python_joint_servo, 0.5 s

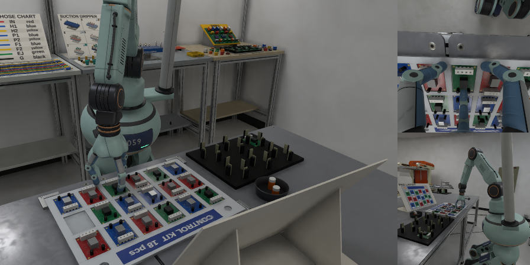R joints 30 25 120 13 26 -106, 334 -213 12, 1 0 -100, 42 91 0, 74, tips 0 -44 147, 39 22 147, -40 23 147. Torso joints 187. Base. Camera 1119 -484 528, -74 54 -40, 57 82 5
arm.servo_j([0.529, 0.435, 2.093, 0.221, 0.456, -1.855])
arm.gripper.move(0.074)
arm.move_thumb(0.000, -0.044, 0.147)
arm.move_index(0.039, 0.022, 0.147)
arm.move_middle(-0.040, 0.023, 0.147)
torso.move(0.187)
base.move(0.000, 0.000, 0.000)

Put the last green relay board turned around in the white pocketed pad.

arm.servo_j([0.463, 0.269, 2.153, 0.167, 0.550, -1.888])
arm.move_thumb(0.000, -0.045, 0.147)
arm.move_middle(-0.039, 0.023, 0.147)
